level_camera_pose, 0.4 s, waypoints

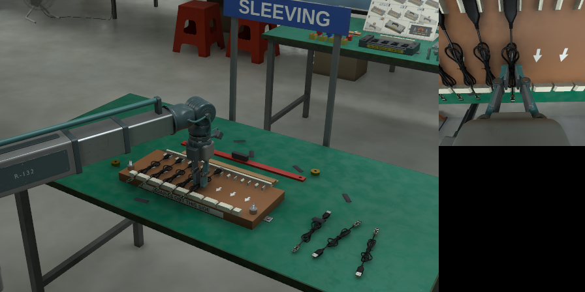R -48 849 1454, 0 100 0, 85 0 -53, 13. Base. Camera 903, 0 45 89, 100 -1 0
R488712614500600500585500447013 B500500500

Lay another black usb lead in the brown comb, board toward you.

R488715614500600500585500447000
